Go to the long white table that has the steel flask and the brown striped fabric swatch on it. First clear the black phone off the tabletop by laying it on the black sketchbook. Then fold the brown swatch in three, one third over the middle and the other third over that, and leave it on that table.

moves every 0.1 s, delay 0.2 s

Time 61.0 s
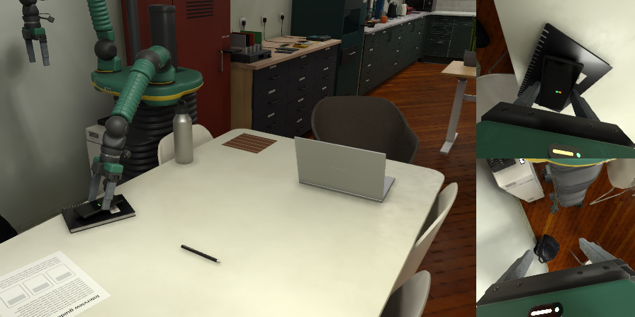C524 R279593714500600500578500437110e328509774 L380683556474592471575501434071e414579641

hold
hold
hold
L499500502501500500517
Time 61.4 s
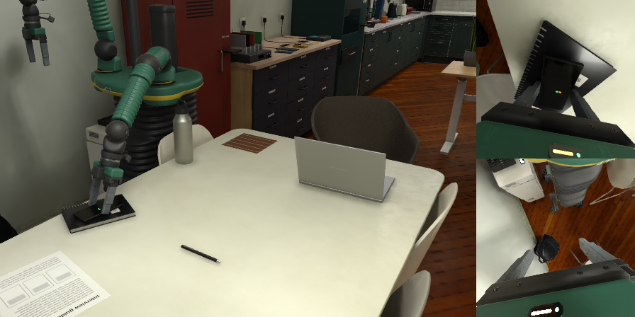C524 R279593714500600500578500437110e328509774 L380684556474592470575500434071e414580641

hold
L500499501
hold
L501499501500500500504
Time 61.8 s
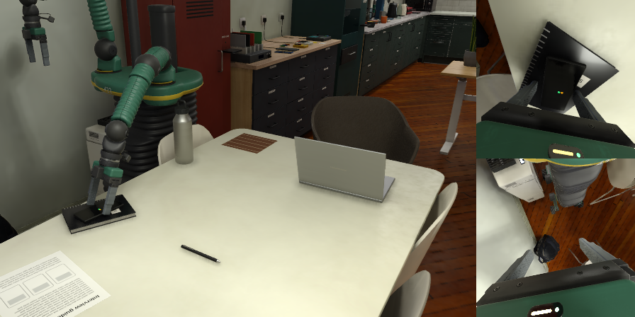C524 R279593714500600500578500437110e327509774 L380684556474592471575500434088e413581641

hold
L500497501
L500487501
L501475502500500500496
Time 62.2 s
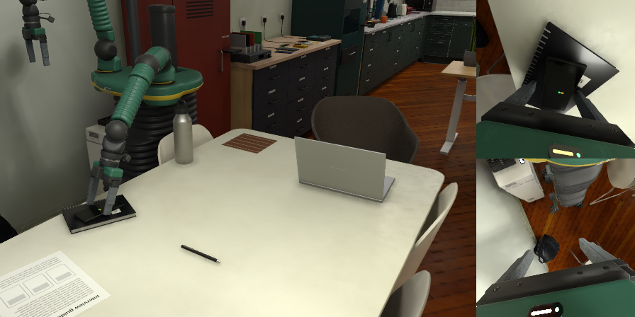C524 R279593714500600500578500437110e327509774 L380684556474592471575500434092e413580641

L508468507501499499500
L517469513503498498488
L529477521505497497500
L539487527507495496491
